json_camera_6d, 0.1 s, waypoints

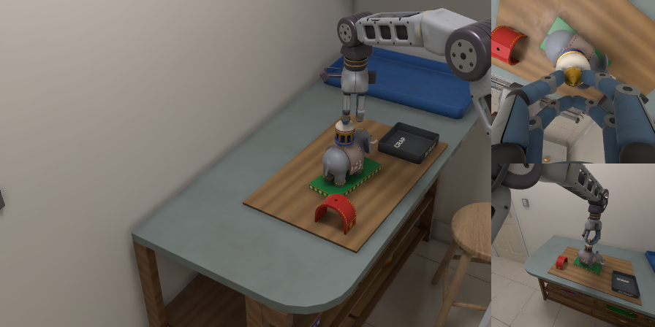R 286 -126 1724, 5 82 58, 11 -58 81, 17, tips 19 -16 146, 18 17 147, -18 4 142, -18 -7 143. Base. Camera 1131, -5 -82 -58
{"arm": {"position": [0.286, -0.126, 1.724], "rotation": [-0.993, -0.027, 0.117, 0.111, -0.577, 0.809], "gripper": 0.017, "thumb": [0.019, -0.016, 0.146], "index": [0.018, 0.017, 0.147], "middle": [-0.018, 0.004, 0.142], "ring": [-0.018, -0.007, 0.143]}, "base": [0.000, 0.000, 0.000]}

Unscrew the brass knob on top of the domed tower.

{"arm": {"position": [0.283, -0.133, 1.734], "rotation": [-0.826, 0.358, -0.434, -0.561, -0.456, 0.691], "gripper": 0.003, "thumb": [0.018, 0.001, 0.138], "index": [0.018, -0.008, 0.135], "middle": [-0.018, -0.009, 0.135], "ring": [-0.018, 0.006, 0.136]}, "base": [0.000, 0.000, 0.000]}
